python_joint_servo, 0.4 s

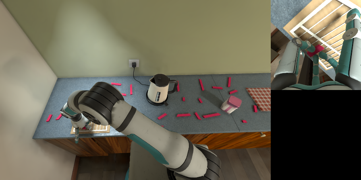R joints -66 58 83 -4 38 152, 316 555 43, 4 0 -100, 12 -99 1, 17, tips 0 -17 133, 107 -34 134, 10 13 132, -9 13 133, -107 -34 134. Torso joints 868. Base. Camera 14 196 904, 59 3 -81, 6 -100 0
arm.servo_j([-1.152, 1.016, 1.451, -0.061, 0.658, 2.651])
arm.gripper.move(0.017)
arm.move_thumb(0.000, -0.017, 0.133)
arm.move_index(0.107, -0.034, 0.134)
arm.move_middle(0.010, 0.013, 0.132)
arm.move_ring(-0.009, 0.013, 0.133)
arm.move_little(-0.107, -0.034, 0.134)
torso.move(0.868)
base.move(0.000, 0.000, 0.000)

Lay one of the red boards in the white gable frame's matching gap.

arm.servo_j([-1.154, 1.056, 1.425, -0.056, 0.638, 2.669])
arm.gripper.move(0.015)
arm.move_thumb(0.000, -0.016, 0.132)
arm.move_middle(0.009, 0.013, 0.132)
arm.move_ring(-0.010, 0.012, 0.133)
